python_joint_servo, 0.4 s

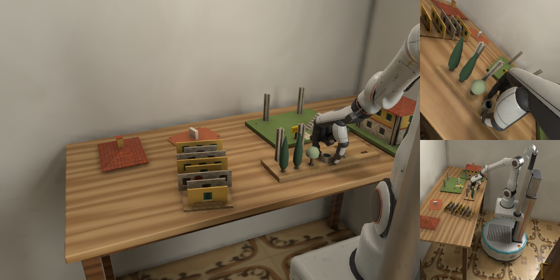R joints 33 -8 136 39 41 -95, 471 -130 41, 0 0 -100, 97 25 0, 26, tips 21 33 177, 22 100 178, 9 62 105, -14 57 94, -30 55 85. Torso joints 374. Base. Camera -329 565 621, 84 -30 -46, -35 -94 -3
arm.servo_j([0.570, -0.141, 2.366, 0.674, 0.720, -1.653])
arm.gripper.move(0.026)
arm.move_thumb(0.021, 0.033, 0.177)
arm.move_index(0.022, 0.100, 0.178)
arm.move_middle(0.009, 0.062, 0.105)
arm.move_ring(-0.014, 0.057, 0.094)
arm.move_little(-0.030, 0.055, 0.085)
torso.move(0.374)
base.move(0.000, 0.000, 0.000)

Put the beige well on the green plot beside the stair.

arm.servo_j([0.570, -0.141, 2.368, 0.678, 0.718, -1.657])
arm.gripper.move(0.020)
arm.move_thumb(0.022, 0.038, 0.177)
arm.move_index(0.022, 0.094, 0.178)
